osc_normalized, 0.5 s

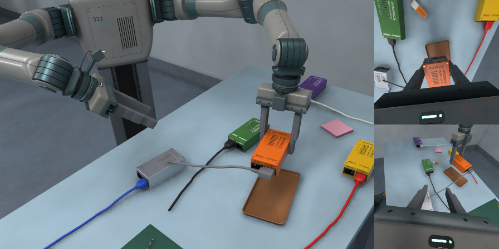R 714 37 252, -7 75 -66, 100 9 0, 60. L 807 367 138, 10 -11 -99, 68 73 -1, 70. Base. Camera 1503 -4 748, -81 15 -56, 23 97 -8

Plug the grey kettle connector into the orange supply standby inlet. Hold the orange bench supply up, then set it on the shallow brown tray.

[0.001, 0.002, 0.000, 0.000, 0.000, 0.000, 0.07, 0.011, 0.010, -0.411, 0.002, 0.002, 0.005, 0.07, 0.000, 0.000, 0.000]
